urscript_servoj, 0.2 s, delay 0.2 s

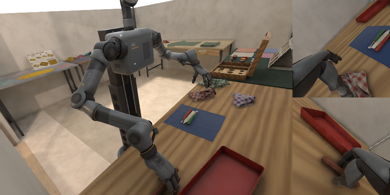R joints 0 51 -16 96 33 -47 27, 551 -431 816, 1 0 -100, 100 -10 1, 44, tips 17 17 124, 26 77 125, 6 77 125, -15 77 121. L joints -23 54 -8 140 30 -62 26, 418 271 924, 0 -1 -100, -97 24 0, 96, tips 17 13 122, 29 -106 123, 6 -107 125, -18 -107 121. Torso joints 707. Base. Camera 749 -716 1379, -58 66 -47, 78 61 -11
servoj([-0.0057, 0.8910, -0.2742, 1.6728, 0.5726, -0.8160, 0.4798]) # right
rq_move(138) # right
set_thumb([0.017, 0.017, 0.124]) # right
set_index([0.026, 0.077, 0.125]) # right
set_middle([0.006, 0.077, 0.125]) # right
set_ring([-0.015, 0.077, 0.121]) # right
servoj([-0.3930, 0.9471, -0.1435, 2.4504, 0.5311, -1.0787, 0.4549]) # left
rq_move(0) # left
set_thumb([0.017, 0.013, 0.122]) # left
set_index([0.029, -0.106, 0.123]) # left
set_middle([0.006, -0.107, 0.125]) # left
set_ring([-0.018, -0.107, 0.121]) # left
set_torso([0.707])
set_base([0.000, 0.000, 0.0000])

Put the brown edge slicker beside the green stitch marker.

servoj([-0.0053, 0.8884, -0.2758, 1.6706, 0.5693, -0.8141, 0.4801]) # right
rq_move(168) # right
set_thumb([0.017, 0.023, 0.124]) # right
set_index([0.026, 0.072, 0.125]) # right
set_middle([0.006, 0.071, 0.125]) # right
set_ring([-0.015, 0.073, 0.121]) # right
servoj([-0.3905, 0.9470, -0.1450, 2.4493, 0.5311, -1.0799, 0.4554]) # left
